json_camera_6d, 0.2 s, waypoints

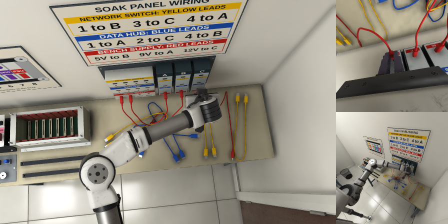R 112 -58 1104, -4 -24 97, -100 8 -3, 11. Base. Camera 1189, 0 -25 -97
{"arm": {"position": [0.112, -0.058, 1.104], "rotation": [0.070, 0.969, 0.238, -0.997, 0.078, -0.027], "gripper": 0.011}, "base": [0.000, 0.000, 0.000]}

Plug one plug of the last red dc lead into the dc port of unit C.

{"arm": {"position": [0.111, -0.065, 1.106], "rotation": [0.069, 0.969, 0.239, -0.997, 0.078, -0.028], "gripper": 0.000}, "base": [0.000, 0.000, 0.000]}
